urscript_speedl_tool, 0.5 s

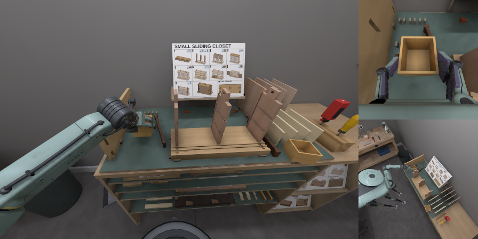R -183 362 443, -4 72 69, 100 0 6, 85. Base. Camera 510, 0 60 80, 100 0 0

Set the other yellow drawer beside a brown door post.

speedl(in_tool([-0.059, 0.018, 0.098, 0.00, 0.04, 0.00]), a=5)
rq_move(94)
set_base([0.000, 0.000, 0.000])
